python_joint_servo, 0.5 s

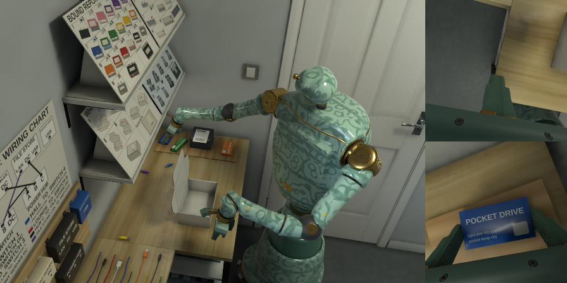R joints 12 50 26 37 58 -56 11, 310 -795 23, 29 -36 -89, -77 -64 0, 99. L joints 56 8 -56 78 76 -106 43, 534 12 138, 19 -17 -97, -68 -73 -1, 0. Torso joints 367. Base. Camera 1150 800 1375, -47 -64 -61, -83 56 5
right.servo_j([0.212, 0.870, 0.459, 0.648, 1.005, -0.986, 0.190])
right.gripper.move(0.099)
left.servo_j([0.971, 0.140, -0.984, 1.362, 1.318, -1.857, 0.749])
left.gripper.move(0.000)
torso.move(0.367)
base.move(0.000, 0.000, 0.000)

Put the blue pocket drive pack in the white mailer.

right.servo_j([0.052, 0.866, 0.532, 0.952, 1.022, -1.174, 0.427])
right.gripper.move(0.090)
